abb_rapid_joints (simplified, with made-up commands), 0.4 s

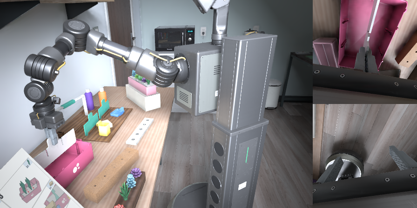R joints 97 53 -110 98 -75 2 134, 505 -417 36, 0 0 -100, 0 -100 0, 110. L joints 127 46 80 103 66 20 -110, 104 722 150, 0 0 -100, -71 -70 0, 3. Torso joints 632. Camera -721 677 604, 83 -39 -40, -44 -90 -4
T_ROB_R: MoveAbsJ [97.4,53.5,-110.0,98.0,-75.5,2.4,134.1], v10, fine, tool0;
T_ROB_R: g_MoveTo 110.0;
T_ROB_L: MoveAbsJ [127.1,45.7,80.1,102.9,66.4,20.3,-110.4], v10, fine, tool0;
T_ROB_L: g_MoveTo 3.1;
Set_torso [631.6];

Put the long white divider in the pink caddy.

T_ROB_L: MoveAbsJ [123.6,48.0,85.8,103.0,63.8,16.4,-110.9], v100, fine, tool0;
T_ROB_L: g_MoveTo 4.4;
